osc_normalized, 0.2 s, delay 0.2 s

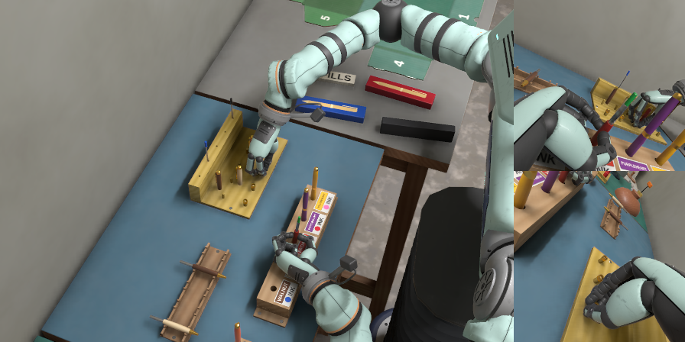R 525 -85 885, 0 -1 -100, 39 92 -1, 1, tips 13 33 104, 18 44 105, 3 49 105. L 424 75 916, 11 -97 -24, -99 -11 0, 0, tips 15 -30 90, 16 -47 91, 5 -38 54. Base. Camera 319 777 1999, 15 -60 -78, -97 -24 0

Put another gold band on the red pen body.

[0.001, 0.003, 0.022, 0.000, 0.000, 0.000, 0.99, 0.000, 0.000, 0.000, -0.005, 0.007, 0.005, 0.000, 0.000, 0.000, 0.000, 0.000, 0.000, 0.000, 0.000, 0.000, 1.00, 0.000, 0.000, 0.000, 0.000, 0.000, 0.000, 0.000, 0.000, 0.000, 0.000, 0.000, 0.000]
